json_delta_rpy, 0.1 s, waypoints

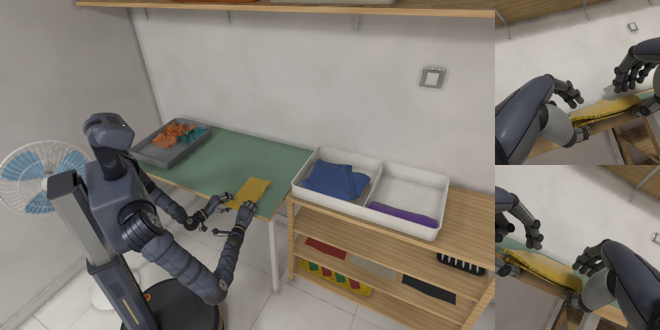R 536 35 772, 59 64 -50, 45 26 86, 37, tips 15 21 125, 21 73 125, 4 73 125, -13 73 122, -28 75 109. L 487 118 772, 91 -3 -41, -40 -24 -88, 38, tips 15 -21 124, 24 -73 125, 6 -73 125, -10 -40 66, -22 -39 60. Base. Camera 121 -997 1880, 32 73 -60, 88 -46 -9

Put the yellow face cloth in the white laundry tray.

{"right": {"position": {"x": 1.6, "y": -0.1, "z": 1.2}, "rotation": {"roll": 0.0, "pitch": 0.3, "yaw": -0.2}, "grip": 0.35, "thumb": {"thumb_x": 0.0, "thumb_y": 3.0, "thumb_z": 0.0}, "index": {"index_x": 0.0, "index_y": -3.0, "index_z": 0.0}, "middle": {"middle_x": 0.0, "middle_y": -3.0, "middle_z": 0.0}, "ring": {"ring_x": 0.0, "ring_y": -3.0, "ring_z": 0.0}, "little": {"little_x": 0.0, "little_y": -3.0, "little_z": 0.0}}, "left": {"position": {"x": 0.8, "y": -0.2, "z": 0.2}, "rotation": {"roll": 0.1, "pitch": 0.4, "yaw": 0.6}, "grip": 0.36, "thumb": {"thumb_x": 0.0, "thumb_y": -3.0, "thumb_z": 0.0}, "index": {"index_x": 0.0, "index_y": 2.0, "index_z": 0.0}, "middle": {"middle_x": 0.0, "middle_y": 3.0, "middle_z": 0.0}, "ring": {"ring_x": 0.0, "ring_y": 0.0, "ring_z": 0.1}, "little": {"little_x": 0.5, "little_y": -0.1, "little_z": -0.5}}}
